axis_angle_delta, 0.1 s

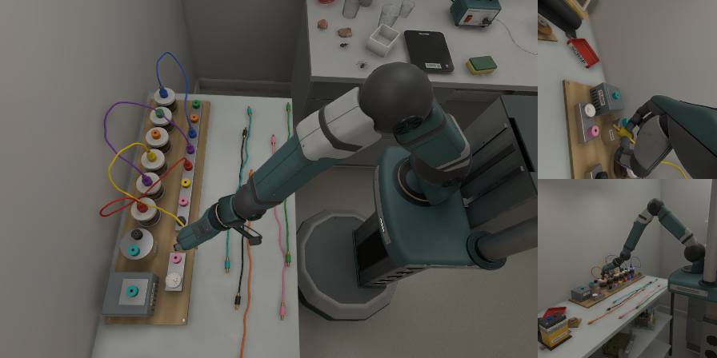R 633 132 166, 32 -19 -93, 82 54 18, 2, tips 18 33 107, 19 56 109, 7 45 63. Base. Camera 477 358 994, -5 -44 -90, -100 -1 6

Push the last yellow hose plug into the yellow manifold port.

position: 1.8 -5.6 4.2; rotation: -0.75 -0.64 0.14 10.4; gripper: 0.0; thumb: 0.1 1.4 -0.8; index: 0.4 -1.8 -1.3; middle: 0.0 0.0 0.0
base: 0.0 0.0 0.0
